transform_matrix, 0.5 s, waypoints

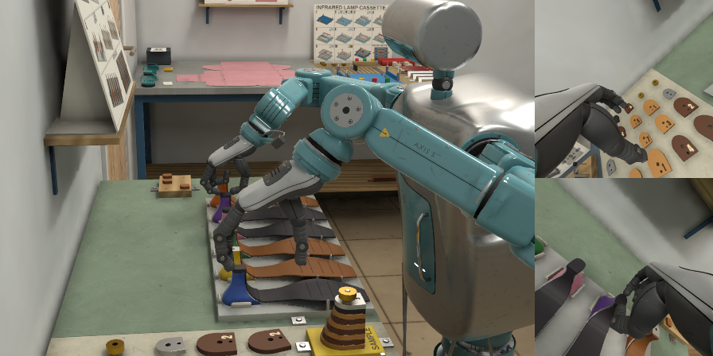R 514 -231 69, 2 1 -100, 100 -3 2, 9, tips 17 30 106, 18 64 107, 6 43 67. L 497 379 208, 0 0 -100, -100 -1 0, 80, tips 15 1 125, 24 -94 125, 7 -94 125. Base. Camera 597 1209 602, -11 -94 -32, -99 12 2
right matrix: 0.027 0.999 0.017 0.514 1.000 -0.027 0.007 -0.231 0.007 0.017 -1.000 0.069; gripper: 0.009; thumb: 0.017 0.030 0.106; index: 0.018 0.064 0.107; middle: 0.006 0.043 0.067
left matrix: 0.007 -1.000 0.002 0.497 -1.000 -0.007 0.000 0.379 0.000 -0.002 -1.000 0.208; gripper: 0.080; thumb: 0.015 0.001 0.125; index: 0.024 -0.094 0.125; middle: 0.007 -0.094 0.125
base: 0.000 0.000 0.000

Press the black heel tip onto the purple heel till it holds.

right matrix: 0.026 1.000 0.000 0.514 1.000 -0.026 0.004 -0.232 0.004 0.000 -1.000 0.054; gripper: 0.000; thumb: 0.019 0.049 0.096; index: 0.022 0.045 0.098; middle: 0.007 0.045 0.063
left matrix: 0.007 -1.000 0.000 0.499 -1.000 -0.007 0.001 0.379 -0.001 0.000 -1.000 0.207; index: 0.024 -0.093 0.125
